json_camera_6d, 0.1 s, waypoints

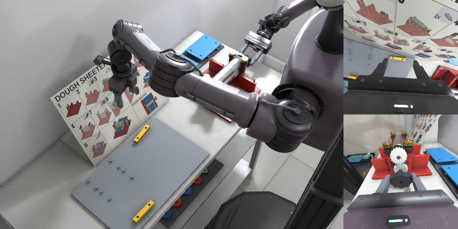R 318 -237 1666, -60 78 -20, -77 -49 40, 57. L -161 -62 1367, 1 63 77, 46 -69 56, 70. Base. Camera 1206, 0 -63 -77
{"right": {"position": [0.318, -0.237, 1.666], "rotation": [-0.216, -0.395, -0.893, -0.770, -0.492, 0.405], "gripper": 0.057}, "left": {"position": [-0.161, -0.062, 1.367], "rotation": [-0.886, -0.356, 0.297, 0.463, -0.688, 0.559], "gripper": 0.070}, "base": [0.000, 0.000, 0.000]}

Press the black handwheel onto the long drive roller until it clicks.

{"right": {"position": [0.313, -0.232, 1.662], "rotation": [-0.223, -0.393, -0.892, -0.770, -0.490, 0.409], "gripper": 0.047}, "left": {"position": [-0.162, -0.062, 1.367], "rotation": [-0.882, -0.363, 0.300, 0.471, -0.685, 0.556], "gripper": 0.070}, "base": [0.000, 0.000, 0.000]}
